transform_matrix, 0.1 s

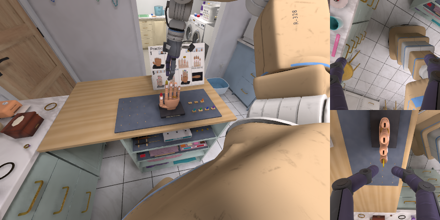R 421 -363 265, 7 12 -99, -87 50 0, 20, tips 0 -19 146, 0 18 146. L 305 299 336, 0 0 -100, 0 -100 0, 126, tips 0 75 146, 0 -74 147. Base. Head -40 48. Camera 80 -51 537, 51 -43 -74, -65 -76 0
right matrix: -0.494 -0.867 0.065 0.421 -0.858 0.499 0.123 -0.363 -0.139 0.005 -0.990 0.265; gripper: 0.020; thumb: 0.000 -0.019 0.146; index: 0.000 0.018 0.146
left matrix: 1.000 0.000 -0.002 0.305 0.000 -1.000 0.001 0.299 -0.002 -0.001 -1.000 0.336; gripper: 0.126; thumb: 0.000 0.075 0.146; index: 0.000 -0.074 0.147
base: 0.000 0.000 0.000
head: -0.703 0.835

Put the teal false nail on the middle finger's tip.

right matrix: -0.495 -0.867 0.062 0.405 -0.858 0.498 0.122 -0.381 -0.137 0.007 -0.991 0.262; index: 0.000 0.019 0.146
left matrix: 1.000 0.000 -0.002 0.305 0.000 -1.000 0.002 0.299 -0.002 -0.002 -1.000 0.336
